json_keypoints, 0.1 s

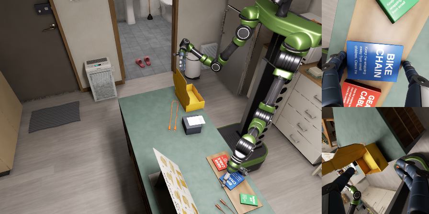R 493 -403 1011, 28 64 -72, -47 -56 -68, 96, tips 0 -57 146, 12 56 147, -12 56 147. L 567 573 865, -5 15 -99, 96 28 0, 126, tips 0 73 145, 12 -73 146, -12 -73 146. Base. Camera 1143 1054 2064, -22 -69 -69, -95 31 -2
{"right": {"points": [459.2, -479.5, 1097.4, 520.0, -370.4, 1050.8, 465.2, -434.8, 972.0], "thumb": [0.0, -56.9, 145.6], "index": [11.5, 55.8, 146.7], "middle": [-11.5, 55.7, 146.8]}, "left": {"points": [572.1, 554.9, 983.8, 636.8, 593.0, 865.1, 496.4, 552.6, 865.5], "thumb": [0.0, 72.7, 145.4], "index": [11.5, -73.0, 146.1], "middle": [-11.5, -72.8, 146.3]}, "base": [0.0, 0.0, 0.000]}

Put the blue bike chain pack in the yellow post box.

{"right": {"points": [459.2, -479.6, 1097.4, 519.9, -370.6, 1050.9, 465.1, -435.0, 972.0], "thumb": [0.0, -56.5, 145.4], "index": [11.5, 56.1, 146.7], "middle": [-11.5, 56.0, 146.8]}, "left": {"points": [572.1, 555.0, 983.9, 633.4, 592.1, 865.2, 499.8, 553.6, 865.6], "thumb": [0.0, 67.5, 145.3], "index": [11.5, -67.2, 146.1], "middle": [-11.5, -67.5, 146.3]}, "base": [0.0, -0.1, 0.000]}
